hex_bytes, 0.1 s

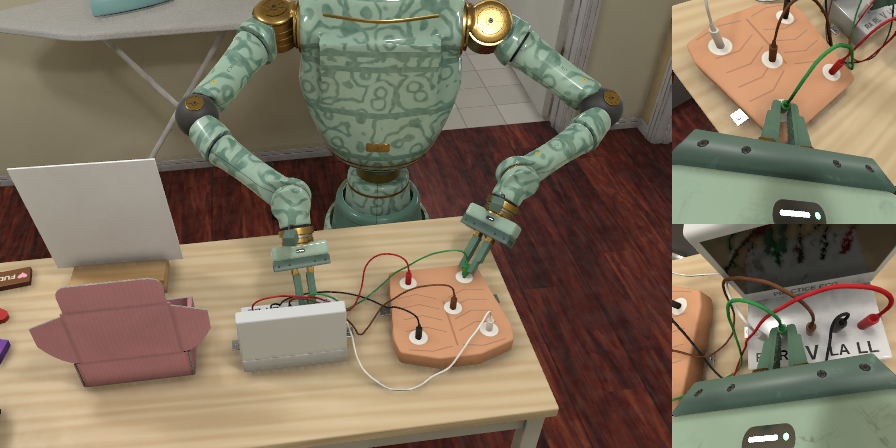R -79 1017 926, 14 72 -68, -98 0 -21, 11. L 253 1020 1030, -50 67 -55, -74 0 67, 11. Base. Camera 1080, -2 66 75, 100 2 0

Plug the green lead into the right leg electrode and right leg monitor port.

7F17FF8107FE80C800FFF7EB7F6809800800800FF4800800800
